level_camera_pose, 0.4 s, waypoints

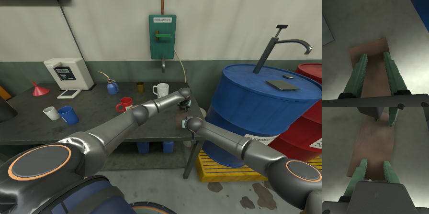R 154 519 465, 1 72 69, 100 -1 -1, 35. L 167 519 593, 18 89 43, 94 -2 -34, 34. Camera 1396, 0 64 77, 100 0 0
R539630366501572569600499499035 L542630398518589543594498466034

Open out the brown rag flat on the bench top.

R536630366501572569600499499021 L540630399518589542594498466021
